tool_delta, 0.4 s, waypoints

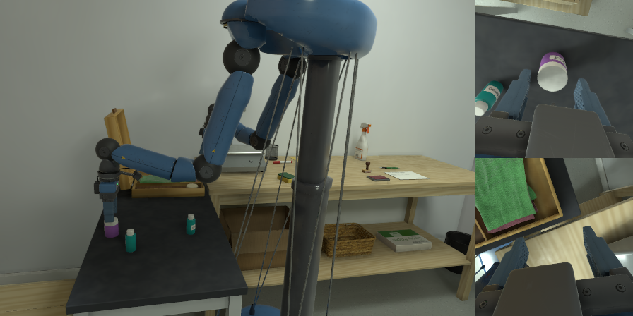R -163 401 1687, -26 97 -1, -4 0 100, 77. L -400 476 1011, -1 100 0, -21 0 98, 62. Base. Camera 553, 1 25 97, 100 -5 0

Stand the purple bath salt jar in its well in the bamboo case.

R500500500 L498499537 B500500500
